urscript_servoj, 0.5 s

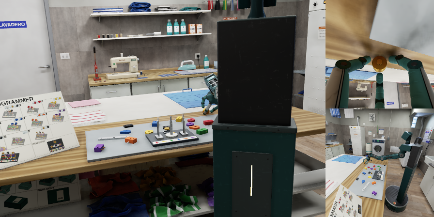R joints -25 63 38 -26 -73 -77, 730 300 28, 38 47 -80, -48 84 26, 50, tips 0 -33 152, 29 17 152, -29 17 152. Torso joints 538. Base. Camera -1010 -24 473, 92 32 -23, 32 -95 -5
servoj([-0.4435, 1.1078, 0.6699, -0.4531, -1.2706, -1.3375])
rq_move(168)
set_thumb([0.000, -0.033, 0.152])
set_index([0.029, 0.017, 0.152])
set_middle([-0.029, 0.017, 0.152])
set_torso([0.538])
set_base([0.000, 0.000, 0.0000])

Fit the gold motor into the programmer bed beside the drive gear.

servoj([-0.4448, 1.1197, 0.6338, -0.4588, -1.2494, -1.3239])
rq_move(199)
set_thumb([0.000, -0.024, 0.152])
set_index([0.020, 0.012, 0.151])
set_middle([-0.020, 0.011, 0.152])
set_base([0.000, 0.000, -0.0003])
